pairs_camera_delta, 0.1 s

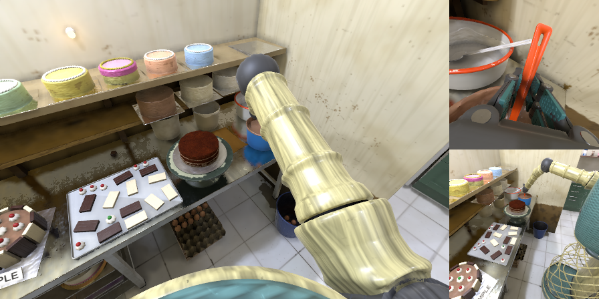R 292 -227 1185, 54 -13 83, 79 41 -45, 18. Base. Camera 1642, 0 -73 -69

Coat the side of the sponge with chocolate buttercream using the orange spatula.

position x=-19 y=+15 z=-18 rotation rx=+0.4 ry=+0.0 rz=-0.3 grip=-17 | base forward=+0 left=+0 turn_left=+0.0
